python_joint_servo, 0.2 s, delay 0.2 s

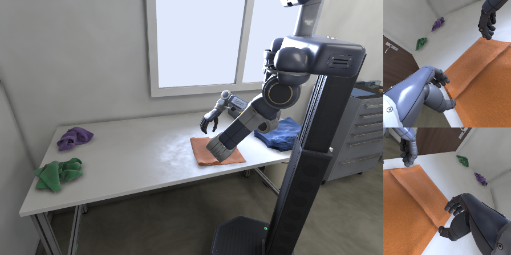R joints 86 -2 -52 99 38 -90 -77, 381 -260 874, 3 4 -100, 70 71 5, 44, tips 15 18 124, 21 76 125, 4 76 125, -13 77 122, -28 79 109. L joints -10 33 -94 93 -3 -108 114, 276 -72 876, 4 0 -100, -97 -25 -4, 45, tips 15 -17 125, 21 -76 125, 4 -77 125, -13 -77 122, -27 -79 109. Torso joints 693. Base. Camera 169 891 1491, 25 -85 -46, -95 -30 4
right.servo_j([1.506, -0.028, -0.904, 1.732, 0.661, -1.576, -1.348])
right.gripper.move(0.044)
right.move_thumb(0.015, 0.018, 0.124)
right.move_index(0.021, 0.076, 0.125)
right.move_middle(0.004, 0.076, 0.125)
right.move_ring(-0.013, 0.077, 0.122)
right.move_little(-0.028, 0.079, 0.109)
left.servo_j([-0.183, 0.573, -1.648, 1.622, -0.044, -1.890, 1.997])
left.gripper.move(0.045)
left.move_thumb(0.015, -0.017, 0.125)
left.move_index(0.021, -0.076, 0.125)
left.move_middle(0.004, -0.077, 0.125)
left.move_ring(-0.013, -0.077, 0.122)
left.move_little(-0.027, -0.079, 0.109)
torso.move(0.693)
base.move(0.000, 0.000, 0.000)

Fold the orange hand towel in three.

right.servo_j([1.517, -0.047, -0.889, 1.749, 0.649, -1.591, -1.372])
right.move_index(0.021, 0.077, 0.125)
right.move_middle(0.004, 0.077, 0.125)
right.move_ring(-0.013, 0.076, 0.122)
left.servo_j([-0.202, 0.571, -1.642, 1.621, -0.048, -1.903, 2.006])
left.gripper.move(0.044)
left.move_index(0.021, -0.077, 0.126)
left.move_ring(-0.013, -0.076, 0.122)
base.move(-0.015, -0.009, 0.000)
